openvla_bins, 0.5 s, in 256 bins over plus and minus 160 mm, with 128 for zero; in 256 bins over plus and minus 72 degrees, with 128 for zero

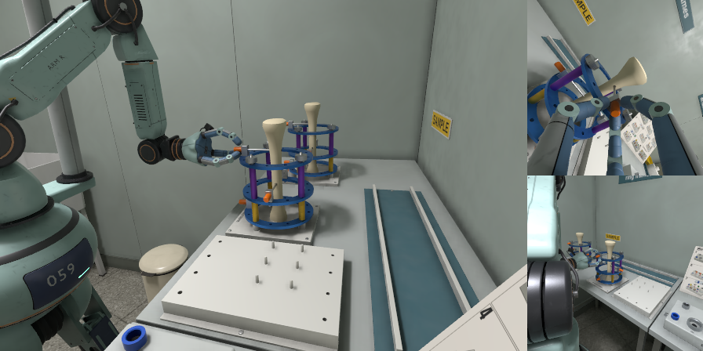R -69 -68 745, 95 3 -30, -29 -19 -94, 19, tips 0 -18 146, 15 9 146, -15 8 146. Base. Camera 349, -6 -94 -33

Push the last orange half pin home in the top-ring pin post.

118 128 131 128 128 128 65 128 122 128 133 131 128 123 131 128 128 128 128
